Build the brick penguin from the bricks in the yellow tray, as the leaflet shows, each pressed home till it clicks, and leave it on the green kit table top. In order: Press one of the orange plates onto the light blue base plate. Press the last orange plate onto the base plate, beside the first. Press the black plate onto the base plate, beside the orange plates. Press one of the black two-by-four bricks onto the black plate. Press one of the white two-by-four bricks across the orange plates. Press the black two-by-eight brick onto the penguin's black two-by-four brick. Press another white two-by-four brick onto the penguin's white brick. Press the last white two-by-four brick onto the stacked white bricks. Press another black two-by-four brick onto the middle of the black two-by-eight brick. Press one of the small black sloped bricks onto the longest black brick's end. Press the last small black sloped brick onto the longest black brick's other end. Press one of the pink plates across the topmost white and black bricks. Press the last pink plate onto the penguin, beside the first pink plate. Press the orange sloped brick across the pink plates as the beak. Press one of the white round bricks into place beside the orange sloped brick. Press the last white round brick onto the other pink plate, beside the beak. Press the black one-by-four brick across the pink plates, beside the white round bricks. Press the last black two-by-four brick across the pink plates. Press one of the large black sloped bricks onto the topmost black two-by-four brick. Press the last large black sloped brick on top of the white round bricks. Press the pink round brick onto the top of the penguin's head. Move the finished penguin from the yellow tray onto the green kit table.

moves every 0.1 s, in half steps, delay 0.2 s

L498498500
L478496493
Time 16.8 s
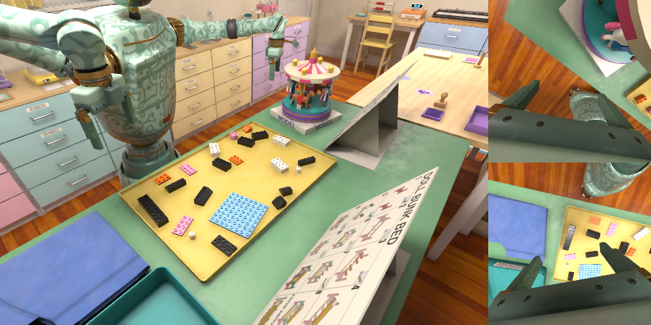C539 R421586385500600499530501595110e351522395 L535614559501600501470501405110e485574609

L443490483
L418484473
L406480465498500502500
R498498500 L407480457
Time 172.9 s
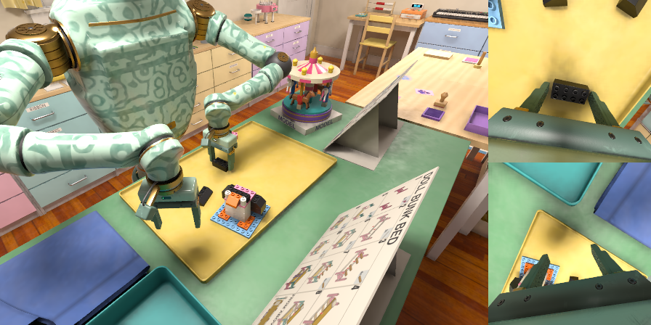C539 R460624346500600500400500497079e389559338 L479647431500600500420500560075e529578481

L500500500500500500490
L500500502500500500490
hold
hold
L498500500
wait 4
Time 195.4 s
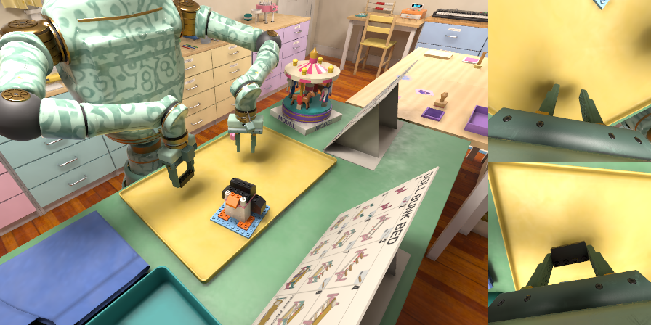C539 R453634397500600500545500589062e396558358 L501636435500600500400500508038e522566503

R571442452498422498500 L473508594502416502500
R571442452498422498500 L473512592502414502500
R571446452500424498500 L475514590502418500500
R569458452500424498500 L476516579502426500500
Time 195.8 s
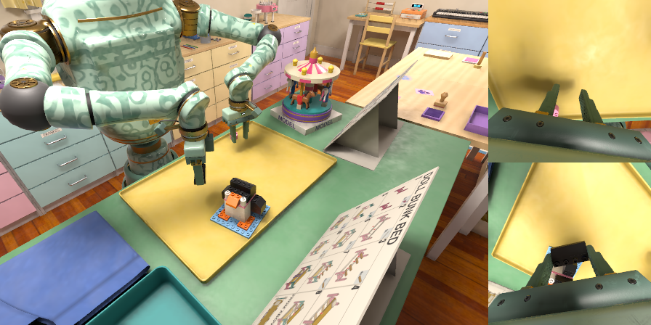C539 R470620385499600500482499598062e402554361 L494637457500600500419500441039e523564519

R567474452498426496500 L480516565500438500500
R560496459498434496500 L485514551500452500500
R550516465498444498500 L490512539502466502500
R539534474498458498500 L493508520502480502500
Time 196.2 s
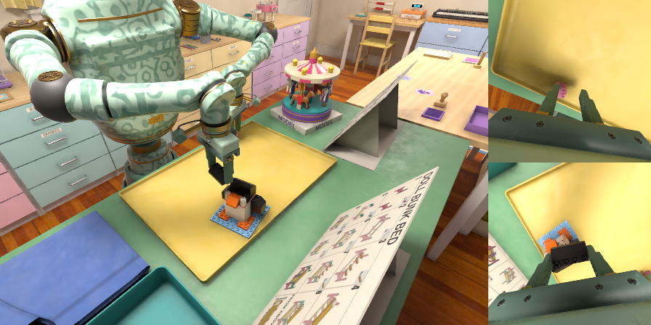C539 R485612375500600501433499574062e412554367 L490641473500600500458500409039e521564534

R527542480498470498500 L496504508500492500500
R515536489498482498500
R506524496
R500512498 L500500502500500500500
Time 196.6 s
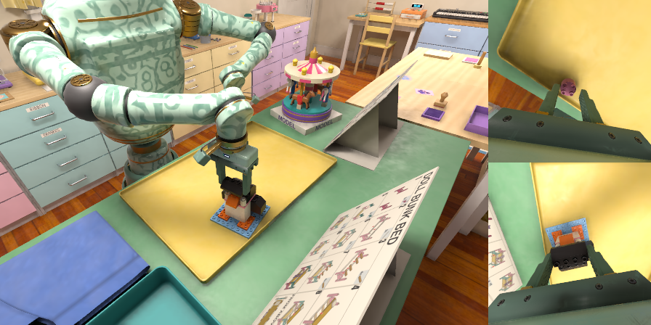C539 R493618370499600501415499552062e421558376 L489642477500600500470500404039e520565538

L500500500
hold
hold
hold
hold
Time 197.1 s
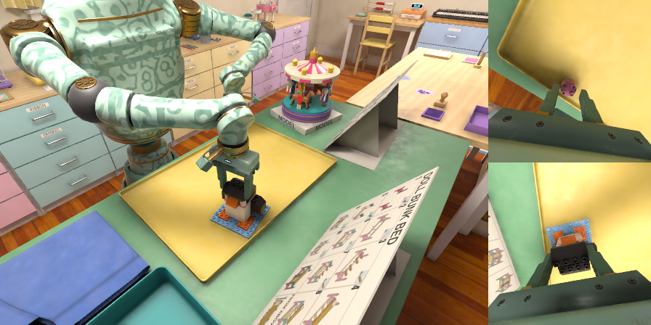C539 R493621369500600500414500551062e422560377 L489642477500600500471500404039e520565538

hold
R500500500500498500500
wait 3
R503502510 L498508502500498500500
R507506520498500500500 L498518504
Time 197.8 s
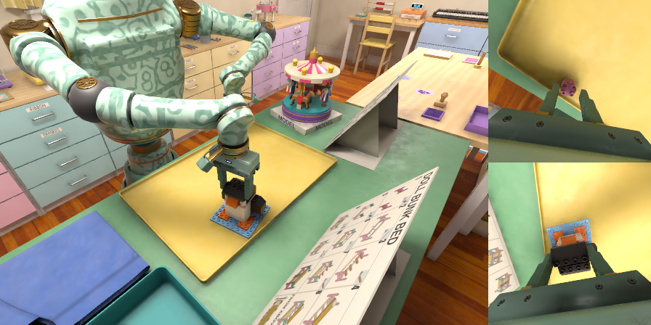C539 R493621369500600500413500550062e422560378 L489642477500600500470500404039e520565538

R507506516 L498522504
R502504506 L500520502
R498506500 L500512500
R498508500 L498506500500500500461
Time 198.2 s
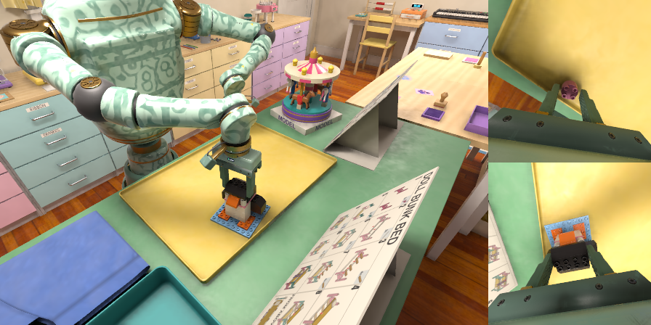C539 R494622372500600499413500550062e423561379 L489645477500600500471500404039e519566538

R498514500
R498520500 L500500500
R498526500
R498528498
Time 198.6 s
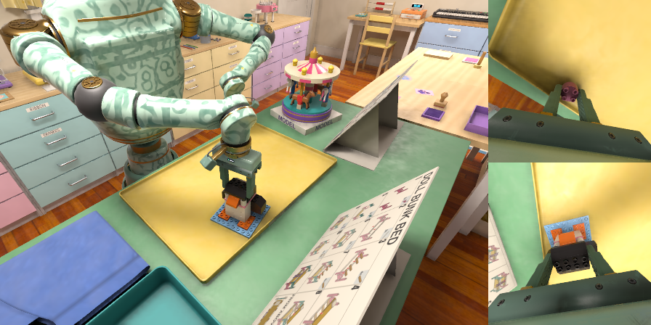C539 R494623372499600499413500550062e423561380 L488647478500600500471500404030e519567538

R498526498
hold
hold
L502500498
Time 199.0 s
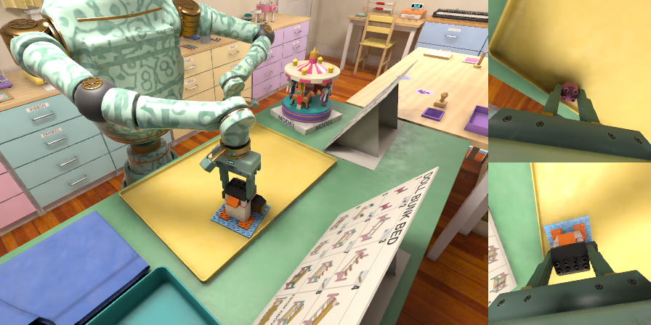C539 R494624372500600499413501550062e423562380 L488647478500600500471500404030e519567538

hold
L502500496
L504502496
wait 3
R498512498 L502488498
R498502498502500500511 L502476498
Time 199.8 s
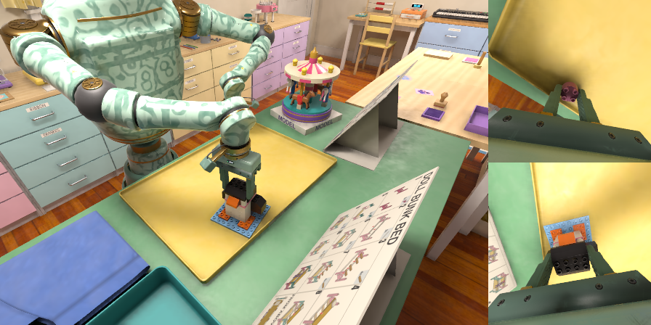C539 R494624372500600499413501550062e423562380 L488647477500600500471500404030e519567538

R498500498 L500472498
R498498500 L500472500
R500486500 L500482500
R500472500
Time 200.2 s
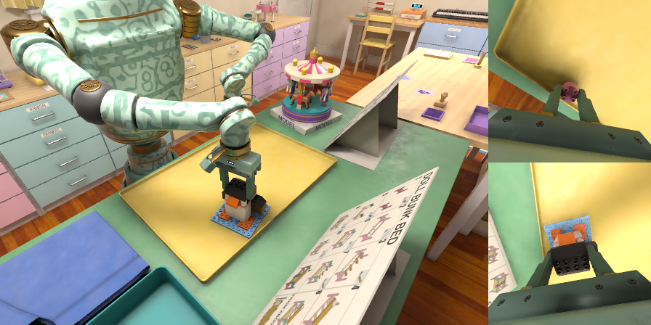C539 R494624372500600500413500550062e422562379 L489643477500600500471500404030e520566538

R500464500
R498466500
R498478500
hold
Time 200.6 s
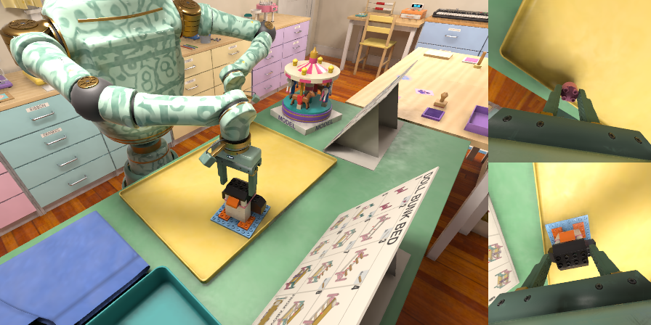C539 R494619372500600500413500550073e422560378 L489641477500600500471500404030e520565539

hold
hold
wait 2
L496498502
hold
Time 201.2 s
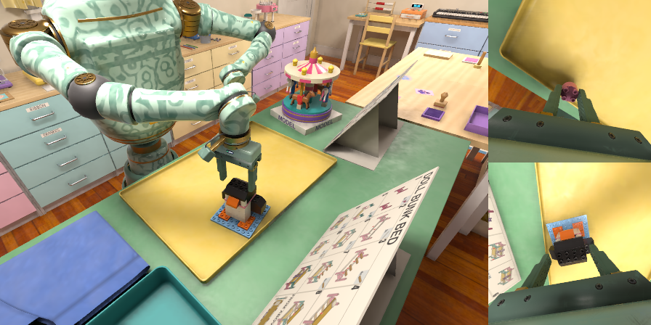C539 R494616372500600500413500550073e422558378 L489641477500600500471500404030e520565539

L498500502
hold
hold
hold
B503500500
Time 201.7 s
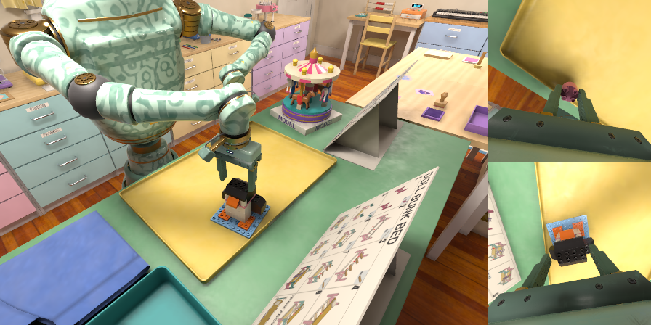C539 R494616372500600500413500550073e422558378 L488641477500600500471500404030e520565539

B508500500
B514500500
B518500500
B520499500
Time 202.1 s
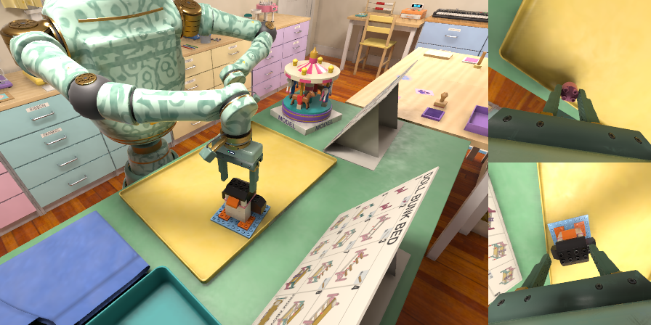C539 R496616371500600500413500550073e423558377 L490641476500600500471500404030e521565538

B520499499
B518500499
B514500500
B508500500
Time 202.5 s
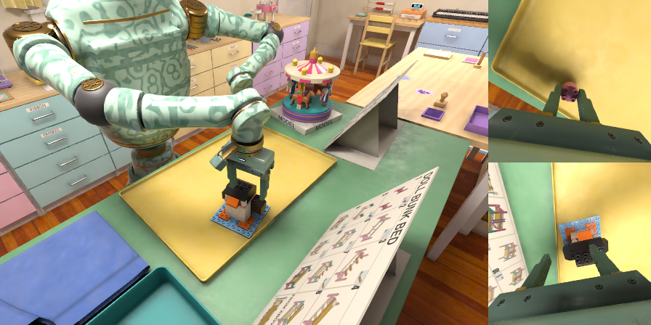C539 R501616365500600500413500550073e429558371 L495641470500600500471500404030e527565532

hold
hold
hold
hold
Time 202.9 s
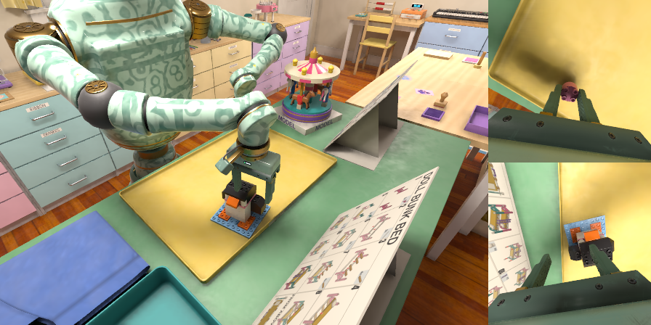C539 R504616362500600500413500550073e432558368 L498641467500600500471500404030e530565529

R491500488 L499492490500506500500
R481500475 L499480480500512500500
R465502452 L498466460500522500500
R450506431 L499456440500534500500
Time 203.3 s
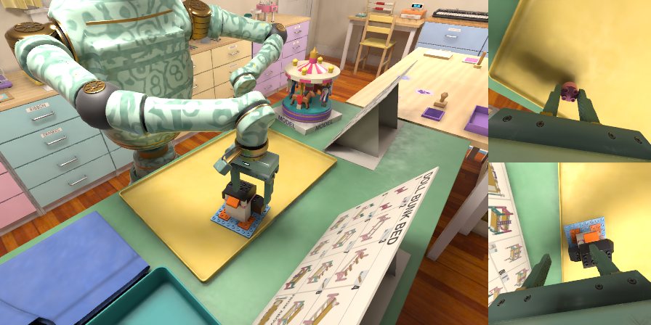C539 R503616361500600500413500550073e431558367 L498640466500600500468500405030e530564528

R439516413 L499452416500546500500
R435524408 L498450398500558500500
R442528423 L495450384500566500500
R457528444 L497450376498570500500
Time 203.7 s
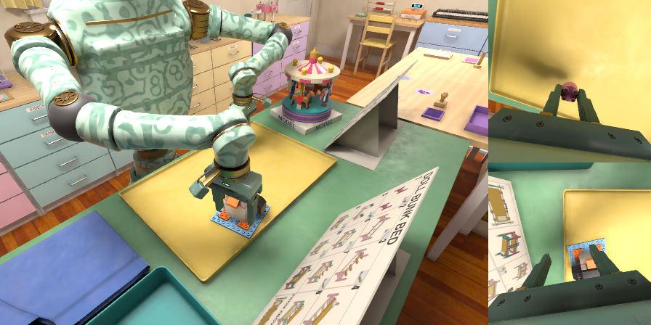C539 R491619345500600500413500550073e422560359 L498631452500600500443500418030e533562516

R476520467 L497450372498572500500
R489512487 L497450372498574500500
R496504496 L497456374498574500500
L497466372496574498500
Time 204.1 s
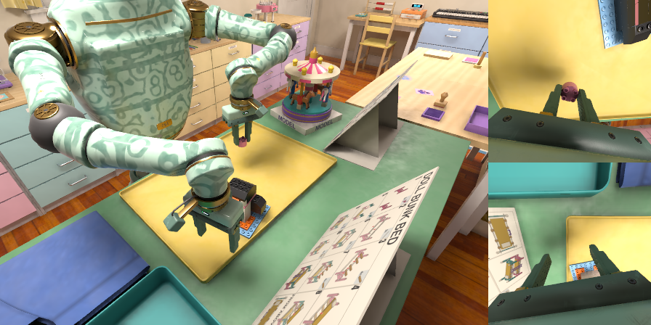C539 R484624334500600501413500550073e415563355 L498620425500600501409500458030e533558491

L499480374496572498500
L499492378496570498500
L498500392498562500500
L499502410498552498500
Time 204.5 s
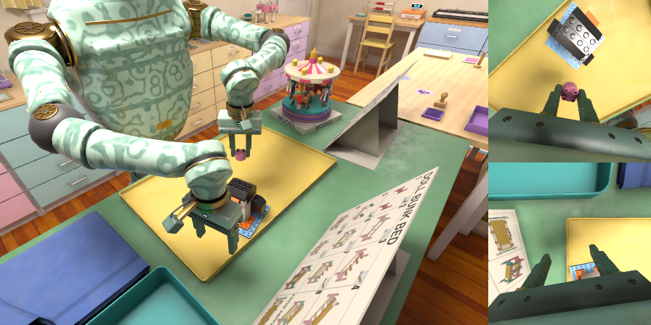C539 R483624334500600500413500550073e415564355 L497614397500600501401499512030e524557467

L500502432496538498500
L501504452496526498500
L503510474498516498500
L503514490
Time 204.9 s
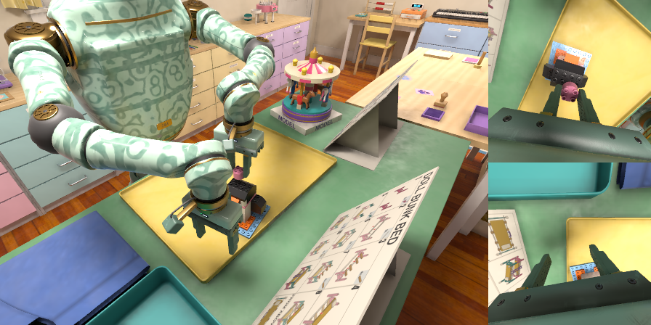C539 R483624334500600500413500550073e415564355 L497614380499600501410499543030e510559451

hold
L502504502500500500500
hold
hold
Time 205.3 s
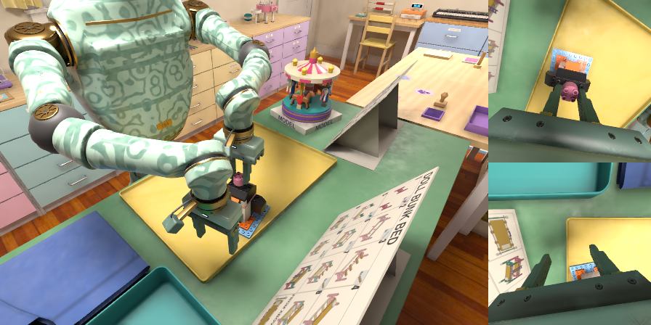C539 R483624334500600500413500550073e415564355 L497616377500600500413500550030e507561448

hold
L500498500
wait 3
L500502500498498500500
L502504500498494500500
L502504500
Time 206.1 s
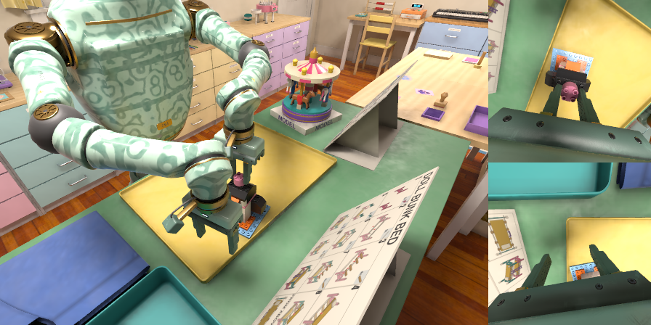C539 R483624334500600500413500550073e415564355 L497616376500600500413500550030e507561448

L500504500
L498506500
L498508502
L500510502
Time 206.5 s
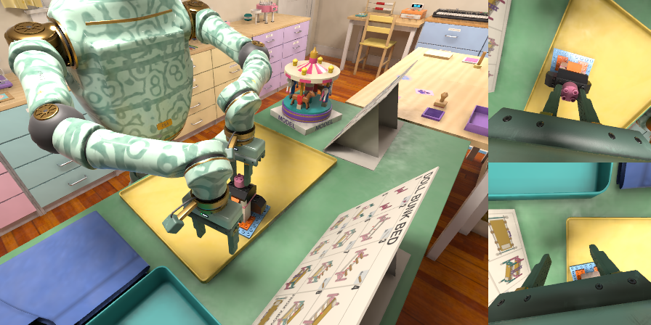C539 R483624334500600500413500550073e415564355 L497617376500600500412500548030e507561448

L500516502
L500522502
L500528502
L500528504
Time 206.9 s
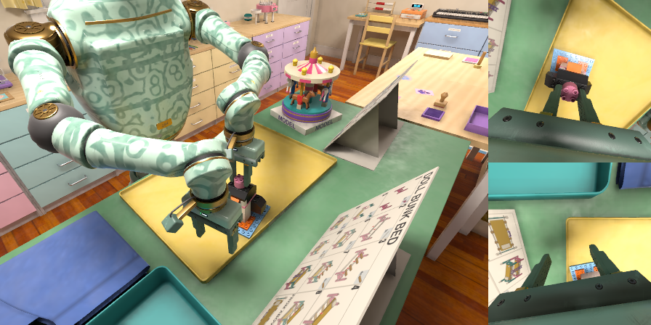C539 R483624334500600500413500550073e415564355 L497617376500600499412500548031e506562448

hold
hold
L500508502
L500496502
L500494502
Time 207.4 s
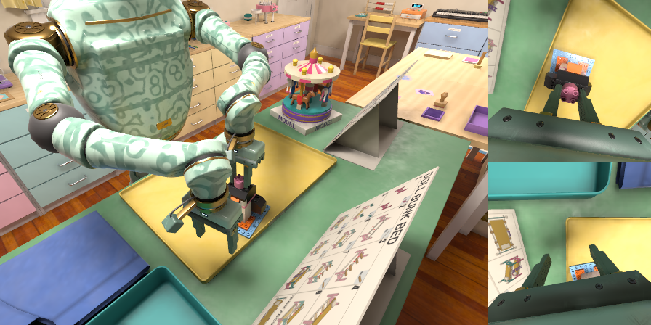C539 R483624334500600500413500550073e415564355 L497618376500600499412500548030e506562448

L498494504
L496498504
L498502502
R500500500 L500510502
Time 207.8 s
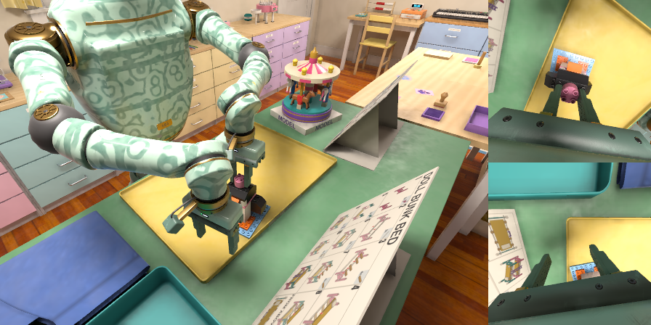C539 R483624334500600500413500550073e415564355 L497618376500600500412500548030e507562448

L500516502500502500500
L500516502
L500518502
hold
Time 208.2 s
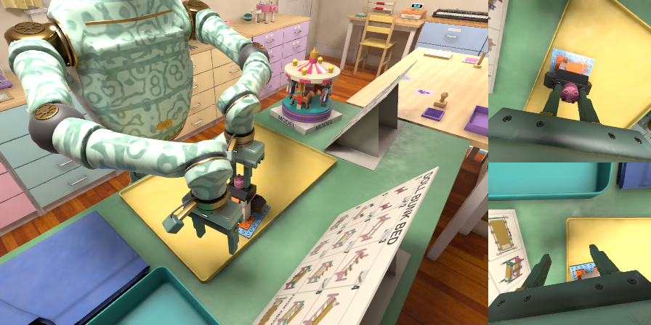C539 R483624334500600500413500550073e415564355 L497619376500600499412500548030e507563449

hold
L500518502
L500520502
L500522500
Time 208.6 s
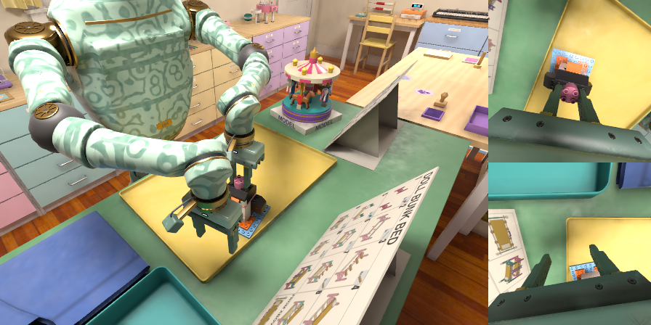C539 R483624334500600500413500550073e415564355 L497619376500600499413500548030e507563449

L500524500
L500526500502500500500
hold
hold
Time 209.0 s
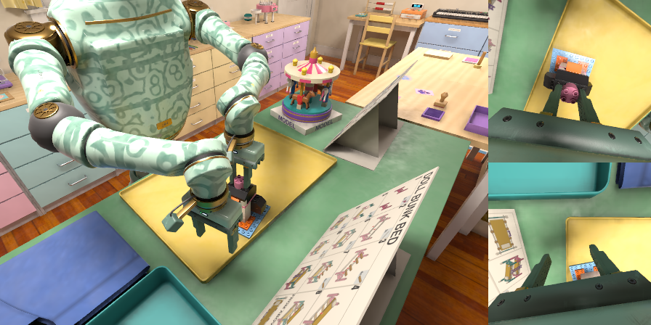C539 R483624335500600500413500550073e415564355 L497619377500600499413501548030e506563448

L500512502
L500502502502500500540
L500500500502500500540
L500500500500500500540
L498498502500500500518
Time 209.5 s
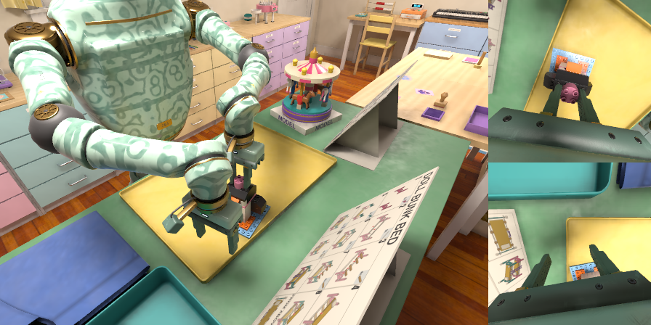C539 R483625334500600500413500550073e415564355 L497619376500600500413500548030e507563448

hold
hold
L498502500
L498514500
